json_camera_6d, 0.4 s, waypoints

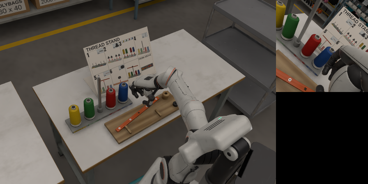R 15 45 1331, -9 67 74, -71 -56 42, 17, tips 24 39 155, 24 94 156, 9 61 105, -14 57 94, -30 55 85. Base. Camera 1890, 8 -67 -74
{"arm": {"position": [0.015, 0.045, 1.331], "rotation": [-0.699, 0.488, -0.522, -0.709, -0.563, 0.424], "gripper": 0.017, "thumb": [0.024, 0.039, 0.155], "index": [0.024, 0.094, 0.156], "middle": [0.009, 0.061, 0.105], "ring": [-0.014, 0.057, 0.094], "little": [-0.030, 0.055, 0.085]}, "base": [0.000, 0.000, 0.000]}

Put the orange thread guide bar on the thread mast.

{"arm": {"position": [0.009, 0.118, 1.397], "rotation": [-0.689, 0.500, -0.525, -0.720, -0.556, 0.415], "gripper": 0.018, "thumb": [0.024, 0.039, 0.155], "index": [0.024, 0.094, 0.157], "middle": [0.009, 0.061, 0.105], "ring": [-0.014, 0.057, 0.094], "little": [-0.029, 0.055, 0.085]}, "base": [0.000, 0.000, 0.000]}
